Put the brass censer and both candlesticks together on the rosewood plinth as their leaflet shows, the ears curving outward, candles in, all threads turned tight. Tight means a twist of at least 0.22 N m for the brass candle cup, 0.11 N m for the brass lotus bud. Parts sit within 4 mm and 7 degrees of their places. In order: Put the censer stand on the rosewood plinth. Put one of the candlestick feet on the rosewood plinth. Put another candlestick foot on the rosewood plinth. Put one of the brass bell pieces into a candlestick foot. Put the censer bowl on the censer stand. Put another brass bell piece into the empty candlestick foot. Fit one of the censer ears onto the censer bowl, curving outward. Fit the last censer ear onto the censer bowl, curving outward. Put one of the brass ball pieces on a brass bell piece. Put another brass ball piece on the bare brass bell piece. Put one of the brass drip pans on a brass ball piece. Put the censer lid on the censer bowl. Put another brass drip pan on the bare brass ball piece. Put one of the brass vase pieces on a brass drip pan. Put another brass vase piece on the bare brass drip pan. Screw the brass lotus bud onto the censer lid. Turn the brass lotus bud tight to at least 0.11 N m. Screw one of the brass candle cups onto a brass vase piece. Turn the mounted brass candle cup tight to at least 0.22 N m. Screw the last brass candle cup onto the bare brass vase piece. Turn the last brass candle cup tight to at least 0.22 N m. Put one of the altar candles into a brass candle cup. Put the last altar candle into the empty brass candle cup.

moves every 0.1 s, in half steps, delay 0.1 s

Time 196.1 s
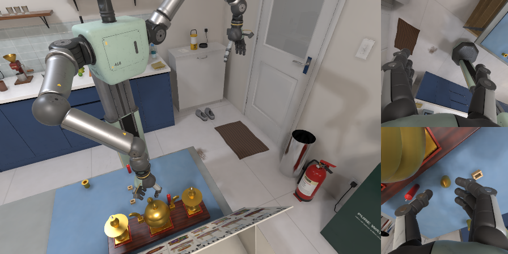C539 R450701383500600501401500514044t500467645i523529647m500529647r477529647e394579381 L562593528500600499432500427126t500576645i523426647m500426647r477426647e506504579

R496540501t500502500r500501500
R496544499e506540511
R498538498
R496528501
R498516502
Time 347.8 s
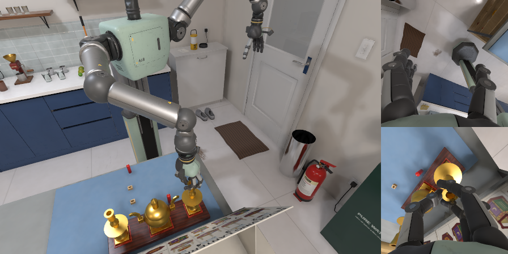C539 R498666373501600500586500449024t500490642i523494642m500531647r477497644e431567394 L590593537500600500431500427126t500576645i523426647m500426647r477426647e534504589

Ri500508504r500498499
hold
hold
Rt500517491i500506503m500477494
Rt500506497i500502501m500490498r500499500
Rt500499500i500501500m500499500r500501500
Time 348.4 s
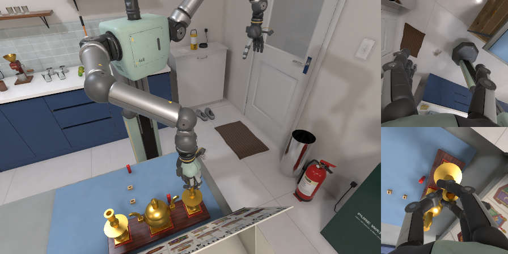C539 R498666373501600500579499438024t500490642i523495643m500532647r477497643e431567394 L590593537500600500431500427126t500576645i523426647m500426647r477426647e534504589

R496496501m500499500
Rt500499500i500502500m500499500r500502500
Rt500499500m500499500r500503501
R496498501500500500500t500497500i500505501m500502500r500505501
Rt500491501i500514502m500505499r500513502
Rt500487502i500521503m500508499r500521502
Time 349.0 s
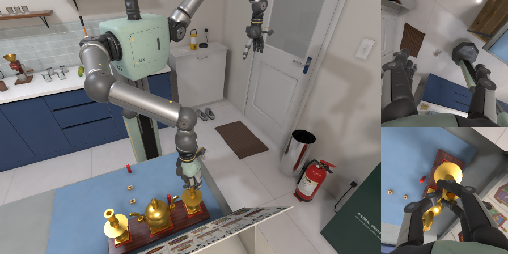C539 R498665373501600500578500437031t500487643i523495642m500535648r477499644e431567394 L590593537500600499431500427126t500576645i523426647m500426647r477426647e534504589

R498496500t500485502i500536503m500511498r500528502
R500484500500498500500t500484502i500535503m500512498r500535501
R500472500500496500500t500485501i500540500m500510498r500534499
R498462502500494498500t500486500i500540497m500506499r500536497e498468498
R491464506498490498500t500491500i500533496m500501500r500529497e493460497
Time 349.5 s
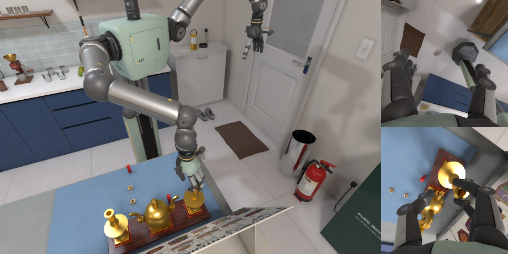C539 R498661373501600500579500439074t500467645i523536645m500559645r477536645e430563394 L590593536500600500431500427126t500576645i523426647m500426647r477426647e534504589

R481474508498482500500t500495500i500506501m500498501r500506501e491470498
R477480509496474503500i500487503m500494501r500489503
R475482509496470503500i500482504m500493501r500484503
R477482509496470503500i500487502m500494501r500488502
R479486506496476503500i500493501m500496501
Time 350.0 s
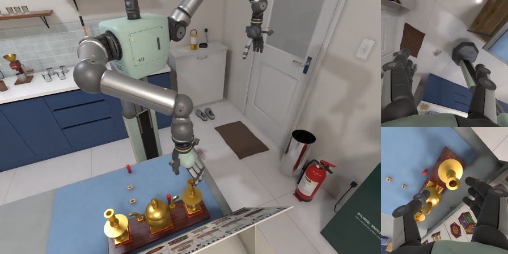C539 R494655375500600497590499457076t500461645i523543646m500554646r477542646e426556392 L589593537500600499431500427126t500576645i523426647m500426647r477426647e534504589

R485488507498482500500m500496501
R491492504498490500500m500497500
Rm500497500
Rm500497500
Rm500497500
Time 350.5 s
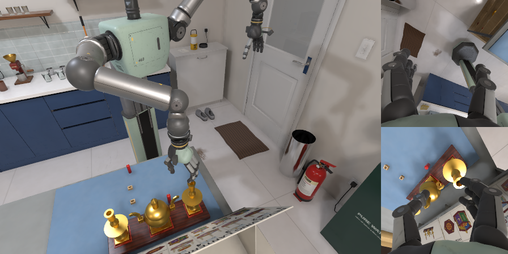C539 R492653376499600495595499468072t500460645i523538646m500549647r477538647e424555392 L589593537500600500431500427126t500576645i523426647m500426647r477426647e534504589

Rm500496500
hold
Rt500499500i500503501m500499500r500503501
R496498503t500490503i500515501m500507502r500515501
Rt500479503i500541496m500518502r500541496
Rt500469500i500552488m500525500r500552488
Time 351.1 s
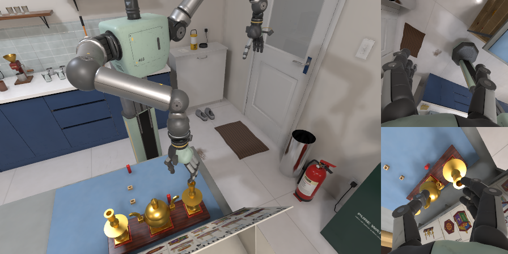C539 R492653376499600495595499467072t500458646i523542647m500547647r477543648e424555392 L589593537500600500431500427126t500576645i523426647m500426647r477426647e534504589

Rt500473497i500542486m500520498r500542486
Rt500482497i500526486m500512498r500526486
Ri500514490r500514490
hold
hold
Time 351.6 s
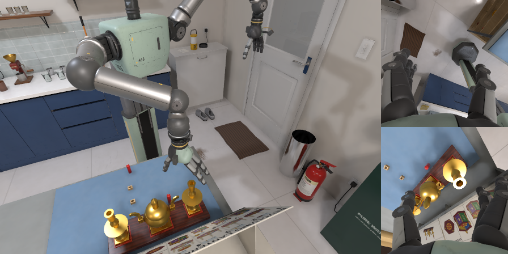C539 R492653376499600495595499467126t500425646i523600631m500574647r477601631e424555392 L589593537500600500431500427126t500576645i523426647m500426647r477426647e534504589

R483500508498480500500t500503500m500496500
R470502512494458501500t500507500i500501499m500493500
R455502518490440502500t500510500m500490500
R446502524488428500500t500510499m500490499e443482490
R440510527487422499500t500509499m500490499e432486490
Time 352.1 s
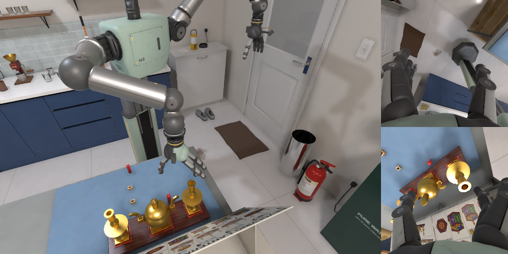C539 R485654379501599489600499501115t500433646i523602629m500565647r477603629e414552390 L590593537500600500431500427126t500576645i523426647m500426647r477426647e534504589

R442522524489422496500t500507499m500490499e433498492
R449550521491432496500t500506500m500489500e437528491
R459578517493446497500t500506499m500489500e453556491
R475596509496468499500t500507500m500488501e487560495
R491604504t500508499m500488500
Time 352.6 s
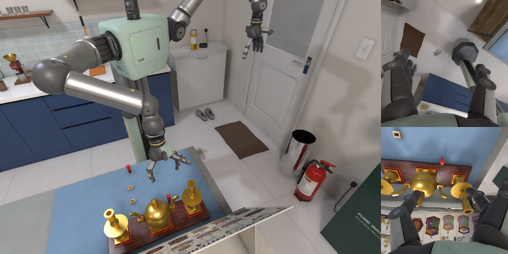C539 R472667384512598484581499558088t500443645i523603629m500549646r477603629e400560387 L589593537500600499431500427126t500576645i523426647m500426647r477426647e534504589

R500604502t500508500m500488500
R500598502t500509500m500488500
R496584503t500509500m500489500e520560506
R495564503t500509500m500488500e509552506
R496534501t500509500m500489500
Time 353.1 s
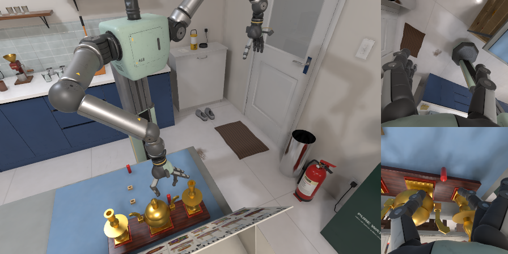C539 R472693384512598484580500560060t500454645i523603629m500532647r477603629e406575388 L590593537500600500431500427126t500576645i523426647m500426647r477426647e534504589

Rt500509500m500495500
R500498500t500510500m500496500
Rt500511500
Rt500512500
Rt500503500m500494499
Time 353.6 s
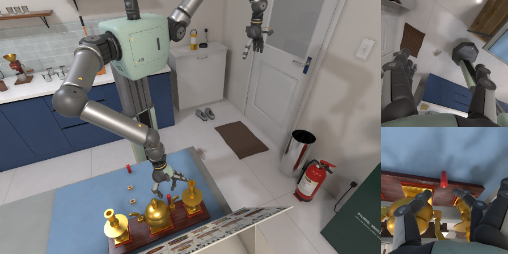C539 R472696384513598484580499560040t500465645i523603629m500523647r477603629e406577388 L589593537500600500431500427126t500576645i523426647m500426647r477426647e534504589

Rt500511497i500496503m500481493r500498502
Rt500502500i500500501m500501500r500500499
R500498502t500502500m500504501
Rt500501501m500510503
Rr500504496
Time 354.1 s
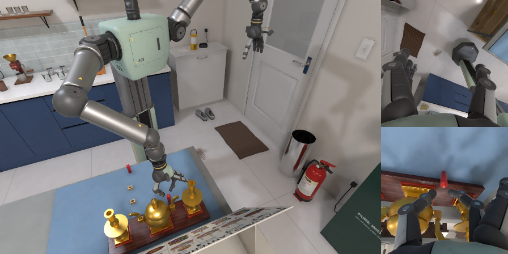C539 R473696384513598484580499560028t500474645i523602629m500519646r477600632e406577388 L589593537500600500431500427126t500576645i523426647m500426647r477426647e534504589

Rr500504496
R498508500
R498522498
R498534498
R498538500
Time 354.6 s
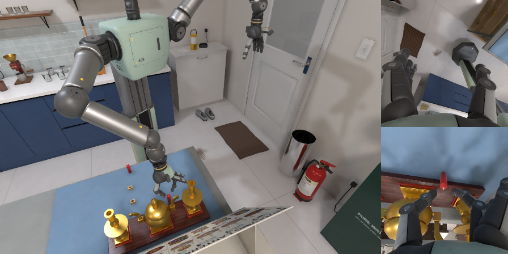C539 R473699384513598484580499560029t500475645i523602629m500522646r477599632e407579389 L589593537500600500431500427126t500576645i523426647m500426647r477426647e534504589

R498534500
R498526500498500498500
R498514502
R496506503
Rr500504496
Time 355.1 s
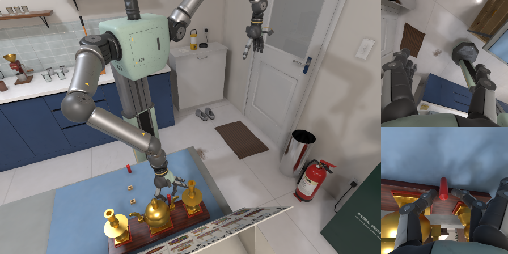C539 R473707384513598483580499560029t500475645i523602629m500522646r477599632e409583390 L589593537500600500431500427126t500576645i523426647m500426647r477426647e534504589

hold
hold
R498498500t500503500m500497500r500504497
Rt500505500m500496500
Rt500505500m500496500
R496498501t500505500m500496500
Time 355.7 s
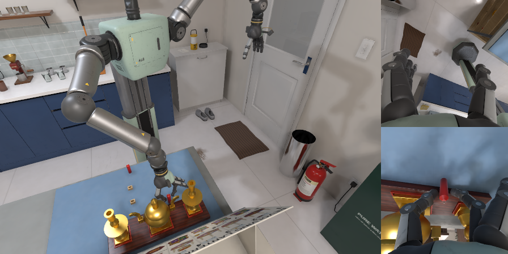C539 R473707384513598483580499560024t500478645i523602629m500519646r477601630e409583390 L589593537500600500431500427126t500576645i523426647m500426647r477426647e534504589

Rt500505500m500496500
R498498500502498502500t500505500m500496500
Rt500505500m500496500
R498494500500500500500t500502499m500497499
R498478500t500506498i500497503m500489496r500497502
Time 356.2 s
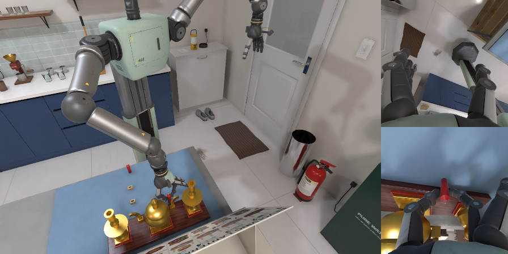C539 R472706384513598484580499560015t500483645i523602629m500516647r477602629e409583390 L589593537500600500431500427126t500576645i523426647m500426647r477426647e534504589

R498456500t500510495i500494505m500482492r500494505
R498430500t500512495i500494505m500481492r500494505e486456491
R496410501500498500500t500513495i500494505m500481492r500494505
R488400492498492500500i500494505r500494505
R476402483498482502500i500493505r500493505
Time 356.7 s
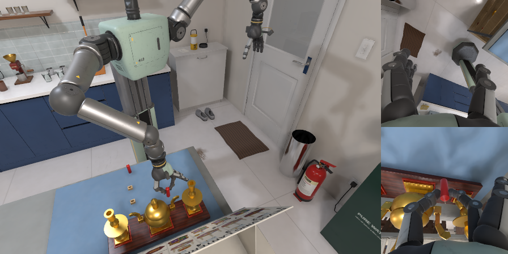C539 R472690384513598484579499562012t500484644i523596635m500514646r477595635e404575388 L589593537500600500431500427126t500576645i523426647m500426647r477426647e534504589

R463414471498472502500r500493505
R453428461496466503500e439454501
R446446458497462505500i500496503r500495503
R450454457496462503500i500495503r500497502
R449458460496462503500i500496502e435492512
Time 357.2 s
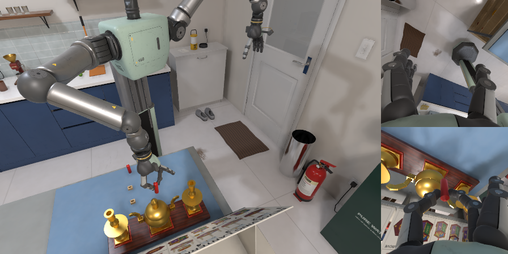C539 R460669373516598485555504584012t500484644i523587641m500514646r477587641e384561388 L589593537500600500431500427126t500576645i523426647m500426647r477426647e535504589

R449458460496462503500i500499500r500498501e437502513
R448458458495462503500i500499500r500499500e442500514
R450456457494462501500i500497502e450488517
R449458460494462501500i500495502r500498501
R449456460494462501500r500496502
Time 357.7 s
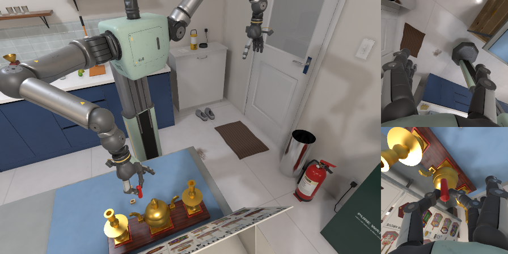C539 R448659362519597487525508596012t500484644i523584643m500514646r477585642e370560392 L589593537500600500431500427126t500576645i523426647m500426647r477426647e535504589

R451456459496462501500
R448458458496460501500i500497501
R451458459494462501500
R451456459494462499500r500498501
R451462461494462499500
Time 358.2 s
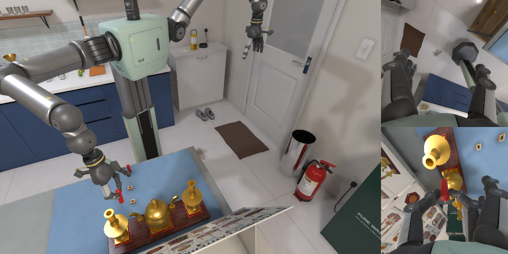C539 R435647351523597490490513599012t500484644i523578645m500514646r477581644e358560397 L589593537500600500431500427126t500576645i523426647m500426647r477426647e534504589

R453476463496464499500
R466506472496474501500
R480534484498484500500
R491530496
hold
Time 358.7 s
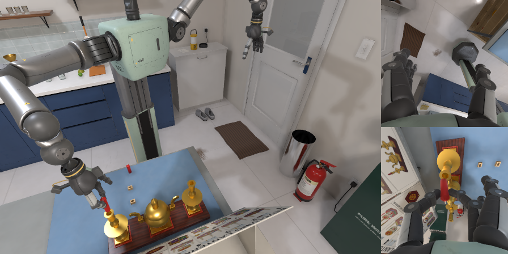C539 R426648343526596493466516593012t500484644i523578645m500514646r477580645e355561398 L589593536500600500431500427126t500576645i523426647m500426647r477426647e534504589

hold
R499496504498500500500
hold
hold
R500498500
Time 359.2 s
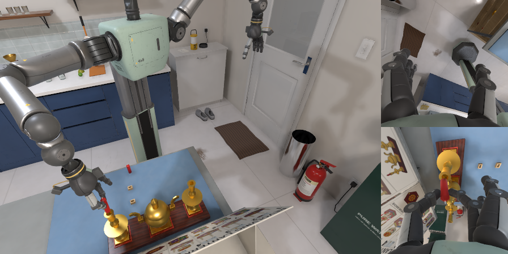C539 R425649343526596492466516593012t500484644i523578645m500514646r477580645e355561399 L589593537500600500431500427126t500576645i523426647m500426647r477426647e534504589

hold
R500504500502500502500
R500512500505500503500
R500516500505498503500e524492487
R498514500e517492492
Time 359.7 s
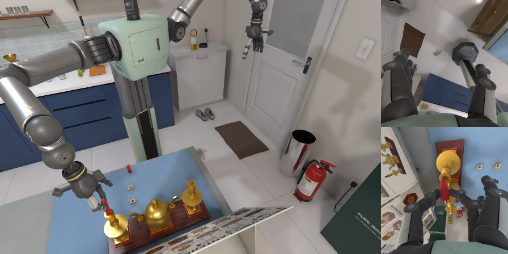C539 R426651343524597495465513593012t500484644i523578645m500514646r477580645e358561397 L589593536500600500431500427126t500576645i523426647m500426647r477426647e534504589

R498508502
R498504502
R498500502
R497500505
R497502507
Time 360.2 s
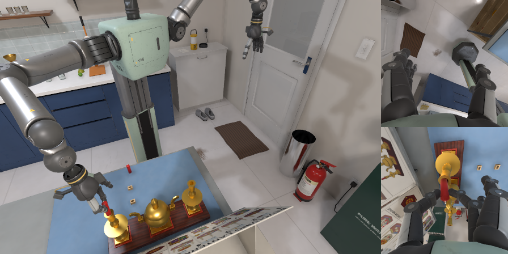C539 R425653343524597495465513593012t500485644i523578645m500514646r477580645e358560397 L589593537500600500431500427126t500576645i523426647m500426647r477426647e535504589

hold
R499502504502500502500
R500504502505500503500
R501506496509498504500
R502506489516496509500
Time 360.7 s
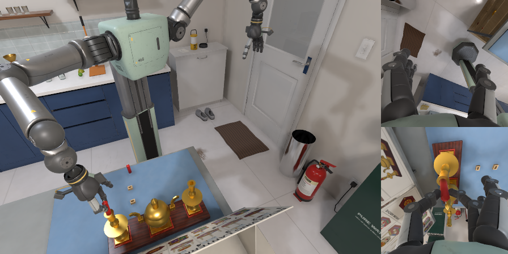C539 R426654343522597499464509593012t500485644i523578645m500515646r477580645e361560395 L589593537500600500431500427126t500576645i523426647m500426647r477426647e535504589

R502504491518496508500e564500472
R504500497
hold
hold
hold
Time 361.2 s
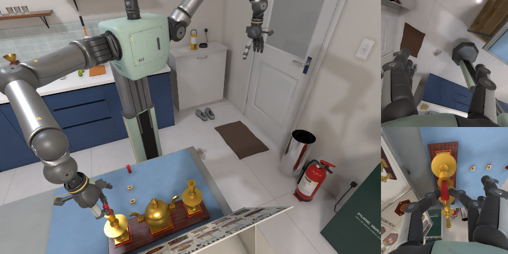C539 R426655341518598507463500593012t500485644i523578645m500515646r477580645e369560392 L589593536500600500431500427126t500576645i523426647m500426647r477426647e535504589

hold
hold
R502498502
hold
hold
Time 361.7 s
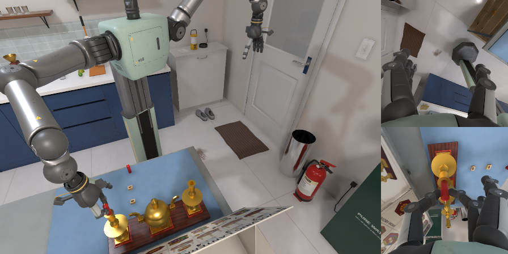C539 R426655341518598507463500593012t500485644i523578645m500515646r477580645e369560392 L589593536500600500431500427126t500576645i523426647m500426647r477426647e535504589

hold
R500508500504500497500
R500516498505498497500
R500512500505498497500
hold
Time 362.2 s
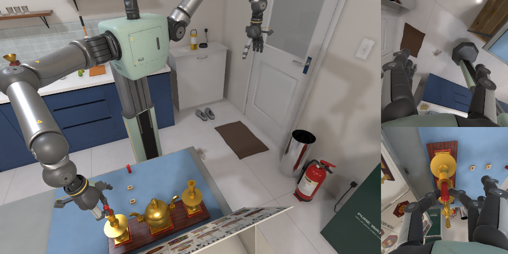C539 R426657341520597511462498592012t500485644i523578645m500515646r477580645e372561391 L589593537500600500431500427126t500576645i523426647m500426647r477426647e535504589

R500500502
hold
Rt500508497m500485494
Rt500503499m500495498
Rt500499500m500501500
hold
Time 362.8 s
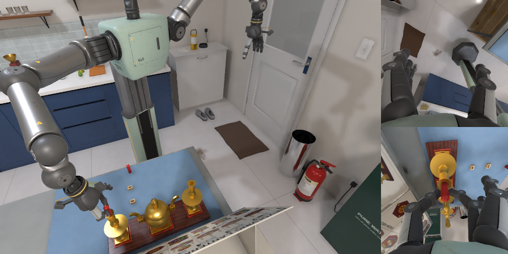C539 R426657341520597511462498592013t500485645i523578645m500515646r477580645e372561391 L589593537500600500431500427126t500576645i523426647m500426647r477426647e535504589

Rt500499500
Rt500499500m500500499
R498496502t500497500m500502500
R494482501t500492500i500508496m500506500r500508496
R492464500i500514493m500506500r500514492
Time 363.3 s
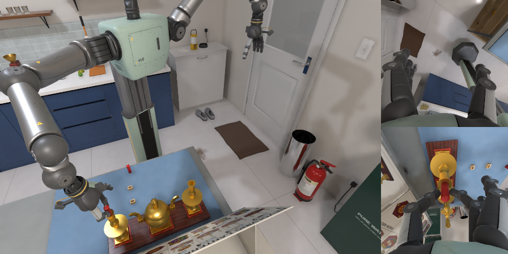C539 R426657341520597511462498592019t500482645i523578645m500518646r477580645e371560391 L589593536500600500431500427126t500576645i523426647m500426647r477426647e535504589

R491456498t500495500i500514492m500504500r500517489
R492452500i500513491r500513490
R496440501500498500500i500512491
R499434504500496500500r500506495
R498456521502484500500i500506495r500505496
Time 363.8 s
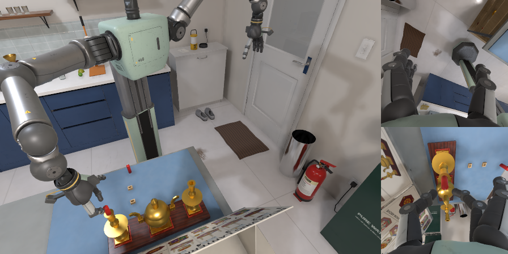C539 R425643340521597511461498592029t500476645i523598633m500523646r477598633e369556392 L589593536500600500431500427126t500576645i523426647m500426647r477426647e535504589

R496490538502472498500
R495516546501466496500
R494532548503464495500
R494538550504464497500
R497538552503464495500
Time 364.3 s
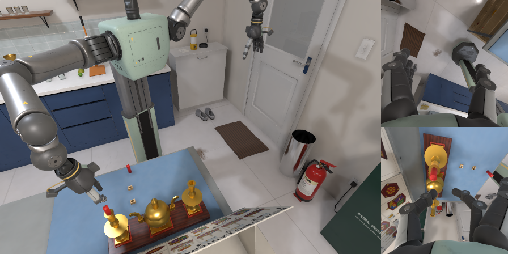C539 R424645350519597518437498578029t500476645i523602629m500523646r477602629e365558394 L589593537500600500431500427126t500576645i523426647m500426647r477426647e535504589

R497536554503464495500
R493536557504464497500
R494536558504464497500e496504501
R492538561503464495500e496502503
R493534563503464495500
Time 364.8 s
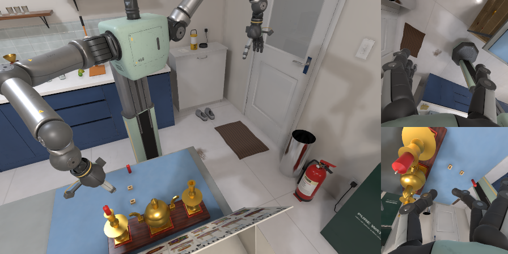C539 R422655365514595526415498552029t500476645i523602629m500523646r477602629e362560395 L589593537500600500431500427126t500576645i523426647m500426647r477426647e534504589

R492536567504464497500
R491538573504464499500
R490536578504464499500
R489536582504464497500
R487536586505464497500
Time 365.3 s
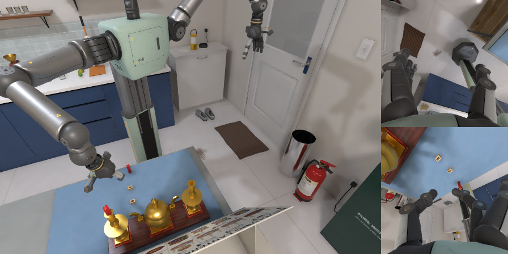C539 R420666384506594533402499521029t500476645i523602629m500523646r477602629e360563396 L589593536500600500431500427126t500576645i523426647m500426647r477426647e535504589

R485536593506464499500
R485536595504466499500e500524500
R486536597504466499500e502528500
R486534597504466499500e513520493
R487534597504466499500
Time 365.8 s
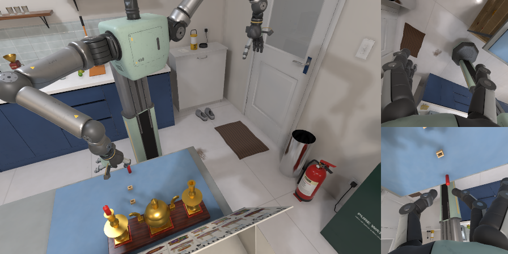C539 R416675407496593537400500491029t500476645i523602629m500523646r477602629e359567396 L589593537500600500431500427126t500576645i523426647m500426647r477426647e535504589

R485538593504468501500
R486552579504472501500e538532486
R491564557504480499500e542538487
R494566532502490500500e541536489
R498556509e531526493
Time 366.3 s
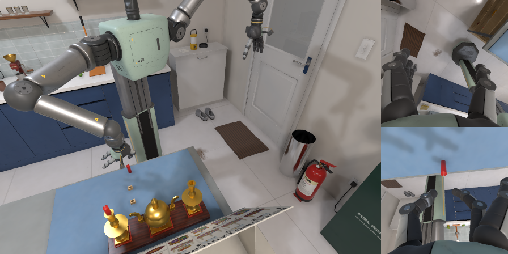C539 R413690430485591538407500463029t500476645i523602629m500523646r477602629e370576393 L589593537500600500431500427126t500576645i523426647m500426647r477426647e534504589

R496534501e516516497
R498510500e504504499
Re500500500
hold
R500500500
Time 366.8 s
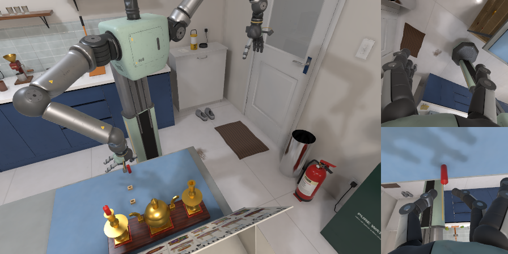C539 R413696430485591538407500463029t500476645i523602629m500523646r477602629e372578392 L589593537500600500431500427126t500576645i523426647m500426647r477426647e535504589

R500514498500498500500e504514501
R498530498e507526503
R496538501
R498536502
R498530502
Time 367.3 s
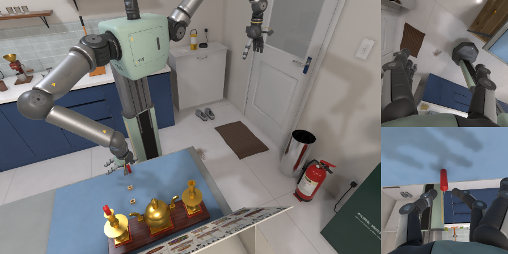C539 R413703429485591538407500462029t500476645i523602629m500523646r477602629e374583393 L589593537500600500431500427126t500576645i523426647m500426647r477426647e535504589

R498520500
R500510500
hold
hold
hold
hold
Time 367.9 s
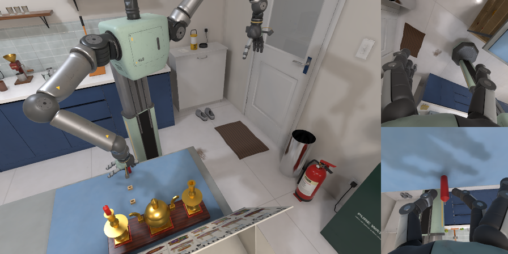C539 R413707429485591538407500462029t500476645i523602629m500523646r477602629e376585393 L589593537500600500431500427126t500576645i523426647m500426647r477426647e535504589

Rt500501500m500499500
R498500502500502500500t500505500m500495500
hold
R496500501500502500500m500495500
Rt500504500m500495500
Rt500504500m500495500
Rt500504500m500495500
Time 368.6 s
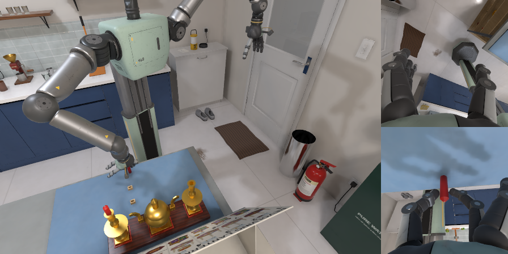C539 R413707429486591538407500464017t500481645i523602629m500516647r477602629e375585393 L589593537500600500431500427126t500576645i523426647m500426647r477426647e535504589

R500496502500502498500t500501500m500499500
R502480500t500504498i500498502m500492497r500498502
R509464494500506500500t500509496i500496504m500485493r500494505
R532452479500516500500t500512495i500494505m500481491
R555450462502526498500i500494505r500494505
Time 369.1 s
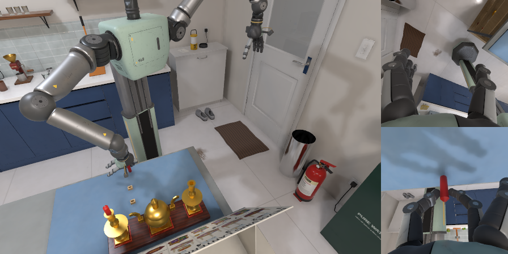C539 R414703429487591538406501466014t500483644i523601630m500514646r477601631e373582393 L589593537500600500431500427126t500576645i523426647m500426647r477426647e535504589

R570446453501532496500i500494505r500494505
R573444450501534496500t500512496i500493505r500494505
R575442450501536496500r500493505
R573444450501534496500i500494504
R573444450499534496500i500493504
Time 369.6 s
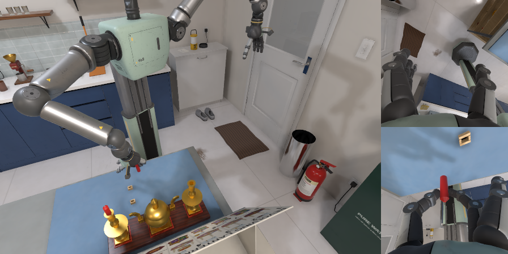C539 R434687415503591541400504498013t500484644i523590639m500514646r477590639e372576392 L589593537500600500431500427126t500576645i523426647m500426647r477426647e535504589

R576442452499536496500e517480492
R577440449499536496500i500495503r500498501
R575442450499534496500i500495502
R575444450499534494500i500496502r500497501
R575444450499536494500r500497502
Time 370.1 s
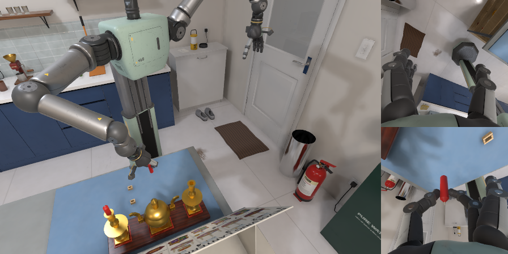C539 R456671401519591537405508530013t500484645i523582643m500514646r477587641e377572390 L589593537500600500431500427126t500576645i523426647m500426647r477426647e535504589

R573444450499536496500i500496502r500496502
R574442452499534496500i500497501r500496502
R576440452497536495500
R576442452497536495500r500498501e537482490
R576442452497536496500t500512495r500497501
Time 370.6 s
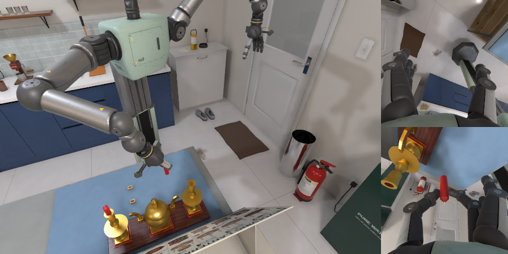C539 R475658388533590528419511557013t500484645i523578645m500514646r477582644e382570389 L589593537500600500431500427126t500576645i523426647m500426647r477426647e535504589

R578442451497536496500
R576448452495534497500
R572458452495534497500r500498501
R550496467498524498500
R523532485498512498500
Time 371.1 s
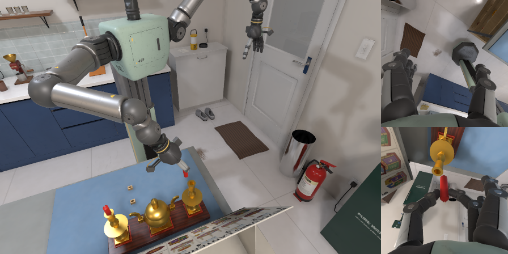C539 R496644375542590514442515580012t500484644i523578645m500514646r477579645e395566387 L589593537500600500431500427126t500576645i523426647m500426647r477426647e534504589

R505530495
hold
hold
R496498503
hold
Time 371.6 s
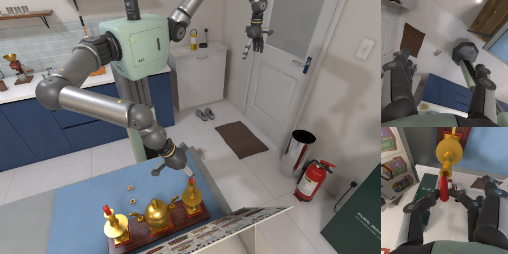C539 R499648372543590511446516583012t500484644i523578645m500514646r477577645e398568387 L589593537500600500431500427126t500576645i523426647m500426647r477426647e534504589

hold
R500510502500500502500
R498518502501500504500
R498518502
R498510502
